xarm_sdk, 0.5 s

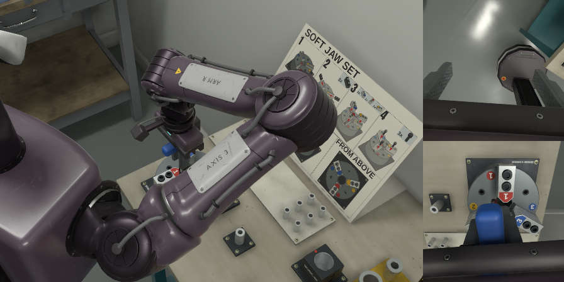R 375 -97 1058, 0 0 -100, 37 93 0, 19. L 495 347 1214, 0 0 -100, 0 -100 0, 110. Base. Camera -191 -500 1973, 55 31 -78, 51 -86 1
right.set_servo_cartesian([374.7, -96.9, 1057.9, 179.8, -0.2, 158.2])
right.set_gripper_position(149)
left.set_servo_cartesian([495.4, 346.9, 1213.5, 179.9, 0.1, 0.0])
left.set_gripper_position(850)
base.move(0.0, 0.0, 0.0)

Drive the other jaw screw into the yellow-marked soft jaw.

right.set_servo_cartesian([408.4, -149.2, 1057.5, 180.0, -0.1, 225.3])
right.set_gripper_position(1)
left.set_servo_cartesian([495.1, 346.5, 1213.7, 179.9, 0.2, 0.0])
